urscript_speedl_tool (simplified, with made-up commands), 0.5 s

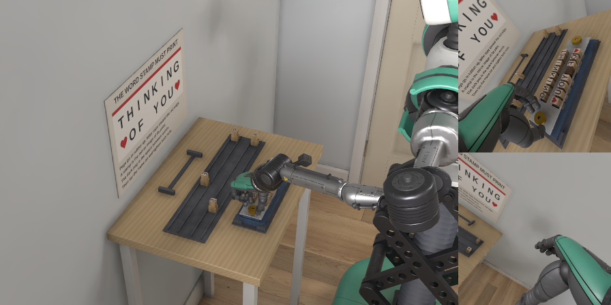R 244 661 1635, 0 100 0, -93 0 38, 96, tips 15 -12 123, 21 106 124, 4 106 125, -13 107 122, -28 104 102. L 61 1041 1152, 0 100 1, 54 1 -84, 29, tips 15 -25 124, 24 -69 125, 7 -69 125, -10 -40 65, -21 -39 59. Base. Camera 1939, 0 60 80, 100 0 0

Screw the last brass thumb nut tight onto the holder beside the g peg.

right: speedl(in_tool([0.000, 0.000, 0.000, 0.00, 0.00, 0.00]), a=5)
right: rq_move(0)
right: set_thumb([0.000, 0.000, 0.000])
right: set_index([0.000, 0.000, 0.000])
right: set_middle([0.000, 0.000, 0.000])
right: set_ring([0.000, 0.000, 0.000])
right: set_little([0.000, 0.000, 0.000])
left: speedl(in_tool([0.000, -0.001, -0.001, 0.00, -0.02, -1.39]), a=5)
left: rq_move(178)
left: set_thumb([0.000, 0.000, 0.000])
left: set_index([0.000, 0.000, 0.000])
left: set_middle([0.000, 0.000, 0.000])
left: set_ring([0.000, 0.001, 0.002])
left: set_little([0.000, 0.000, 0.000])
set_base([0.000, 0.000, 0.000])
